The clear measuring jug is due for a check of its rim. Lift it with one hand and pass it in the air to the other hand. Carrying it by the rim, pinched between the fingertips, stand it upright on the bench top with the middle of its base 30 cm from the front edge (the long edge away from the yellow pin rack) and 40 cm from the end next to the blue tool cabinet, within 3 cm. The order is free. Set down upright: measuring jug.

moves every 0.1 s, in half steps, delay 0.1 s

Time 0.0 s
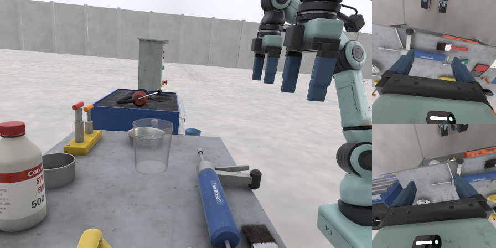C516 R554513441500600500505500400094e620490449 L550514367500600500506500400094e608492337

hold
R500494500 L500494500e499494498
R498478501e498480501 L498478501e497478495
R497458499e499458503 L497458499e495458492
R494442499e497444502 L494442499e492440488
R494434499500500500500e498436501 L494434499500500500500e493432485
R497436499e501434502 L497436499e494430483
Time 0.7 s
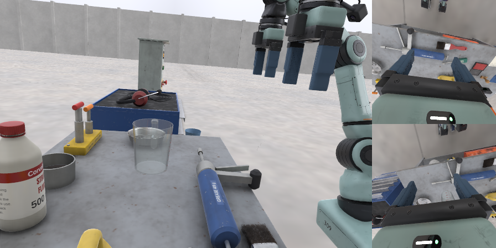C516 R554504441500600500505500400094e619482449 L550505367500600500506500400094e606484336

R500446500e508434502 L500446500e498428475
R503466501e517440504 L503466501e503432467
R503486501 L503486501
L503500501
hold
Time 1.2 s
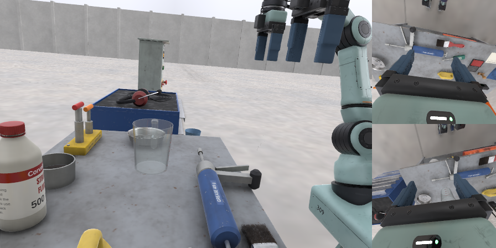C516 R553498441500600500505500400094e621471450 L549498367500600500506500400094e607472331

R508498502
hold
hold
R478510495501508502500
R463520491502516506500
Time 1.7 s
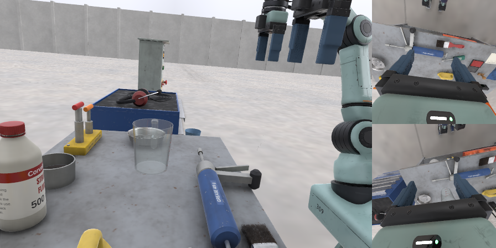C516 R554498441500600500505500400094e621472450 L550498367500600500506500400094e607472331

R441534483505526511500
R424542478505534516494
R409548473506540517500
R405548471505542518491
R405548471505542518500
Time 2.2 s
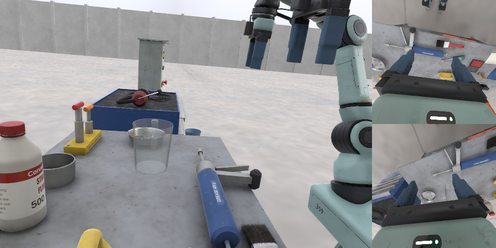C516 R540505437491600504483503401081e612473449 L550498367500600500506500400094e607472331

R406548473506540520494
R406548473506540520500
R406546473506540520494
R406546473506542520500
R407548474508542519494
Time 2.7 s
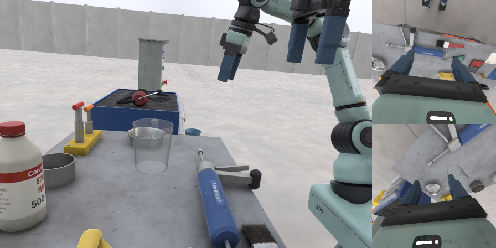C516 R518517430480597514451502413069e599476447 L550498367500600500506500400094e607472331

R408550476506542517500
R408550476506542517493
R409552478505542518500
R413554480506540520494
R421554485505538518500
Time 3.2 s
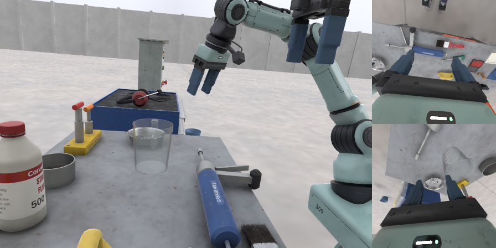C516 R498528425474593526427498432050e582484439 L550498367500600500506500400094e607472331

R430552491505532516500
R447548499505522511500
R463542502
R481528503
R492514503
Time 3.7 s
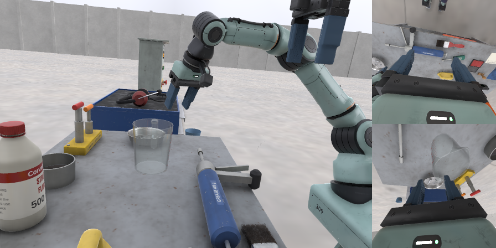C516 R488537424471590533417494444050e573490434 L550498367500600500506500400094e607472331

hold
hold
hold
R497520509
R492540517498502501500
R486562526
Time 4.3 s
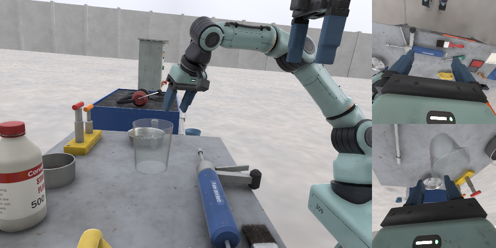C516 R487541426471590533417494444050e573491435 L550498367500600500506500400094e607472331

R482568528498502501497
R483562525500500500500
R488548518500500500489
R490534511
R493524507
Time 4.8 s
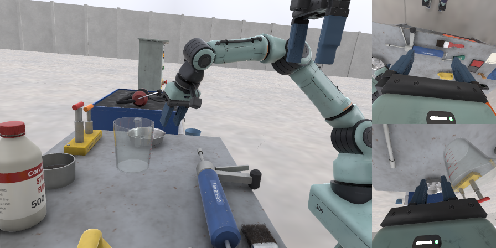C516 R484552430471590532417493445036e571493437 L550498367500600500506500400094e607472331

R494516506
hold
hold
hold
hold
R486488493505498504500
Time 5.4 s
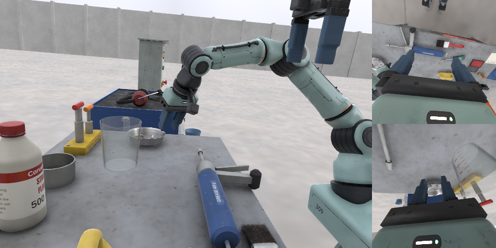C516 R483555431471590532417493445036e570494437 L550498367500600500506500400094e607472331

R471474485513496508506
R450454475521496515500
R439442468527494520510
R432438465530494521500
R434448471526494519503
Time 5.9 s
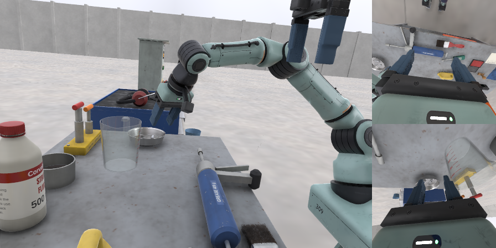C516 R473546426461581544419493441047e566498428 L550498367500600500506500400094e607472331

R445470485521496515500
R458490498514498510500
R476502504
hold
R497500502501500502500
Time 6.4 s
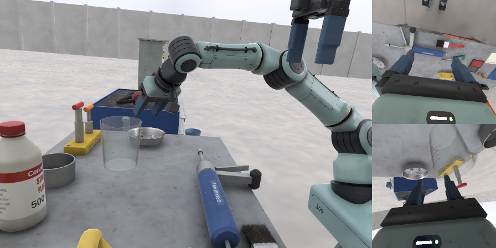C516 R465542425455574551421494439050e562504421 L550498367500600500506500400094e607472331

hold
hold
R490514511
R481530522
R471544533
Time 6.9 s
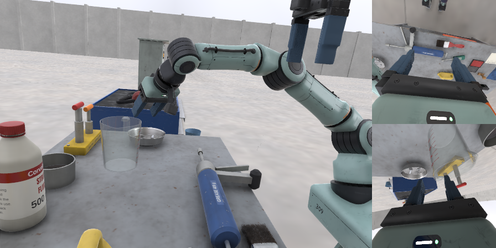C516 R464544426455573551421494439050e561505422 L550498367500600500506500400094e607472331

R470546534500500500497
R474540529
R481532522500500500489
R486524516
R490518514
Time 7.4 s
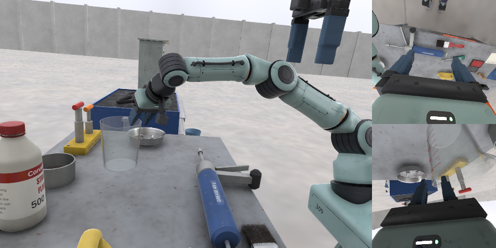C516 R459553432455573551421494439036e557511423 L550498367500600500506500400094e607472331

hold
hold
hold
hold
R500500500500500500464
hold
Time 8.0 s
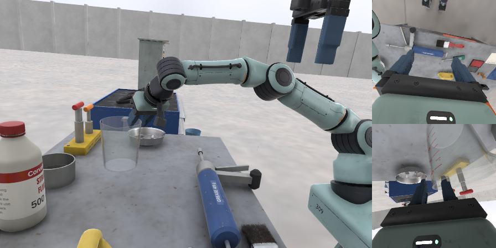C516 R458553433455573551421494439011e557512423 L550498367500600500506500400094e607472331

hold
hold
R499492498 L494500502501502502500
R499478498 L484504505502504503500
R502458499501498502500 L469508511504510509500
R504438500501492502500 L454512518504514514500
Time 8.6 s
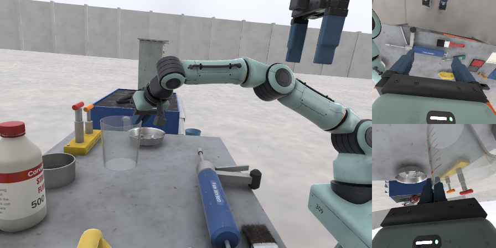C516 R458552433455573551421494439009e557512422 L549498368499600501504501400094e606473331

R512422500501484502500 L443514523506518517497
R522412498498472501500e541432545 L435516525508520519500
R538414492498464501500e563410564 L429516527509520521495
R558424486498458501500 L428516528510522522500
R574440478500456500500 L428516528510522522494
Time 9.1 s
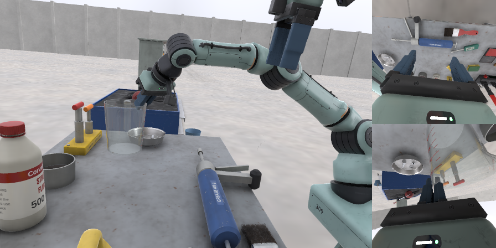C516 R463534432445573541435493424009e567497431 L534502373485599508489506401086e602474334

R586460475500454500500 L429514527510522522500
R590478470500456500500 L429516527508520523495
R594490468500456500500 L429514527508520523500
R587496470499460498500 L429514527508522523495
R577500472499464498500 L428514528509522521500
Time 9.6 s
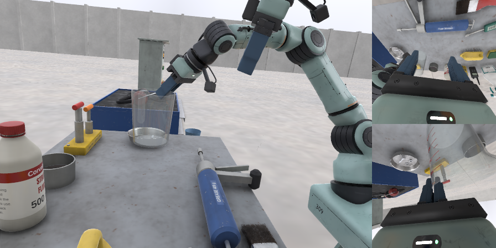C516 R482528426434572521463494407009e589481444 L519505379471594517472509404070e597476335

R560502478499472498500 L428514528509522521495
R545502481500478500500 L429516530509522521500
R528500489500486500500 L430516529510522522494
R517500494 L432518527510520522500
L435518528510520522495
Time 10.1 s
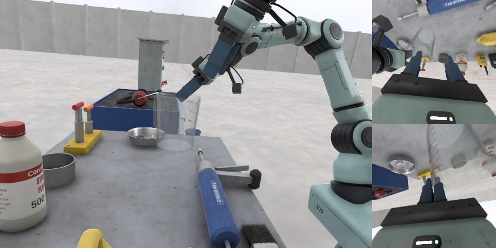C516 R491529423432573511477494403009e599477447 L505508385462588527457509410059e591480336

R502500499 L438520529509520521500
L444520527508518519496
L453522523505514516500
L464522518505510511500
L474520515
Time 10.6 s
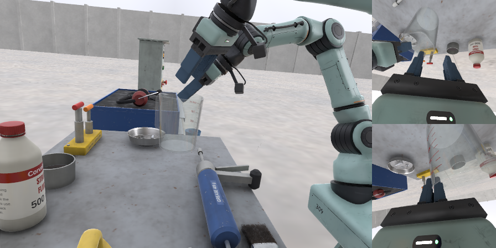C516 R492529422432573511478494403009e599476447 L493513391454580538444507418050e585484337

L482516509
hold
hold
hold
hold
